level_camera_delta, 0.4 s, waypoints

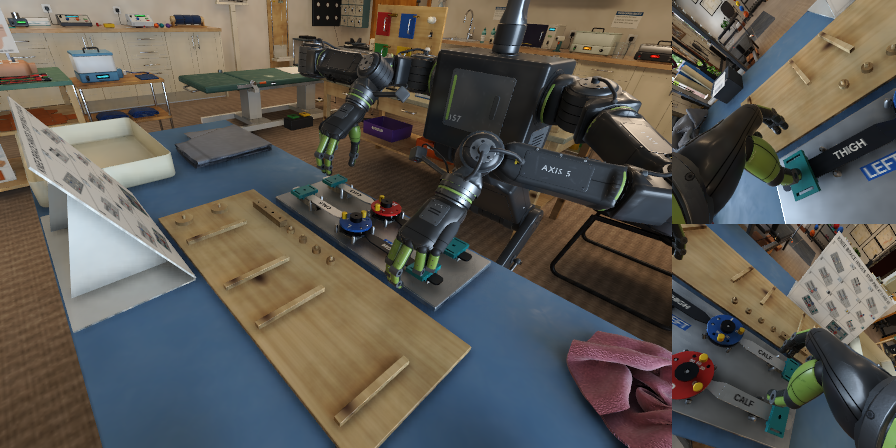R 22 317 742, -2 100 0, -75 -1 -66, 63, tips 15 8 124, 24 86 126, 6 86 126, -10 40 66, -21 39 59. L 148 387 453, 0 100 0, 76 0 65, 66, tips 14 -4 124, 24 -86 125, 6 -86 125, -10 -40 66, -21 -39 59. Base. Camera 440, 2 55 84, 100 -4 0

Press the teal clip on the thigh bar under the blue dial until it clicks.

R501500500501500499499t500500500i500500500m500500500r500500499l500500500 L500513501499499500485t502492500i500500500m500500500r500500500l500500500 B500500500
